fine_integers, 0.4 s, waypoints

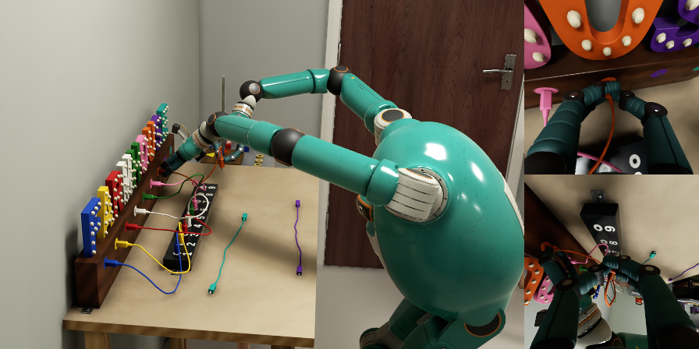R 578 -231 968, 27 67 -69, -96 12 -27, 0, tips 0 -8 145, 12 -4 141, -12 12 146. L 737 -183 946, 70 -19 -68, -23 -97 4, 0, tips 0 6 143, 12 3 141, -12 -14 149. Base. Camera 308 1719 1744, 7 -92 -39, -100 -9 3
57781,-23090,96837,-16674,16866,3931,0,0,-794,14456,1152,-360,14124,-1151,1206,14605,73722,-18286,94573,27559,-3027,11873,0,0,646,14347,1152,343,14139,-1151,-1390,14863,0,0,0

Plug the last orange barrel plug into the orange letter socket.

57748,-23084,96860,-16671,16870,3928,0,0,1508,13177,1151,-1403,13422,-1151,-2039,12555,73767,-18142,94676,27585,-3011,11852,467,0,1262,14355,1151,-428,14191,-1152,-1961,14812,-8,2,0
